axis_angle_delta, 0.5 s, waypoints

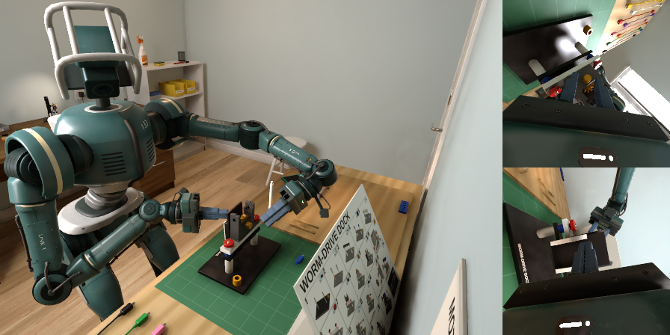R 407 75 136, 85 53 -1, 1 0 100, 0. L 535 103 148, -48 -66 -57, 3 -66 75, 30. Base. Camera 859 -525 637, -47 77 -42, 85 53 3

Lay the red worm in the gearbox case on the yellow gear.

right position: 0.0 0.1 0.0; rotation: -0.76 -0.53 -0.37 0.1; gripper: 0.5
left position: -0.5 11.4 -1.7; rotation: 0.69 -0.28 0.67 29.2; gripper: 4.8
base: 0.0 0.0 0.0
